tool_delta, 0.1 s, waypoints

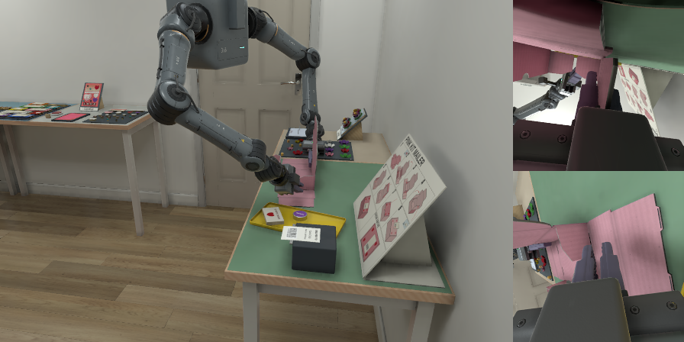R 145 554 1223, 55 58 61, -11 77 -63, 10. L 232 567 1498, -16 39 -90, 98 0 -17, 7. Base. Camera 605, 0 37 93, 100 1 0

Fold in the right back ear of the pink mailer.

R509513476506501503528 L501499501500500500493 B500501500
